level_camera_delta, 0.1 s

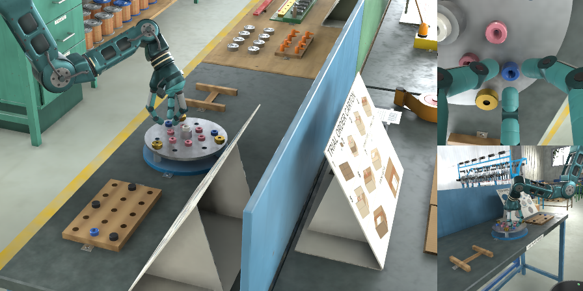R -126 865 1632, 0 100 0, -80 0 60, 27, tips 0 -22 152, 19 11 152, -19 11 152. Base. Camera 940, 1 50 86, 100 -1 0

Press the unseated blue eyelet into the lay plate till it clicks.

R500496500500500500493t500503500i497498500m504498500 B500500500
